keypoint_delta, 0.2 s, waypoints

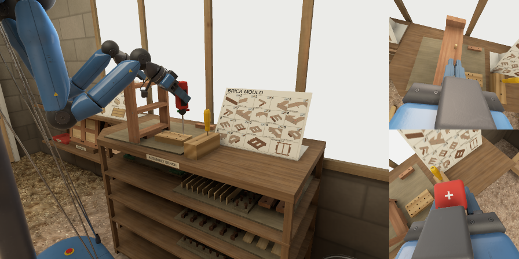R -49 177 991, 64 70 31, 43 0 -90, 46. L -270 116 1301, 44 61 66, 83 0 -55, 6. Base. Camera 455, -1 30 95, 100 3 0

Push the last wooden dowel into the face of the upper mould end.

R499499500505500491497500508 L500501500507500494490500505 B500500500
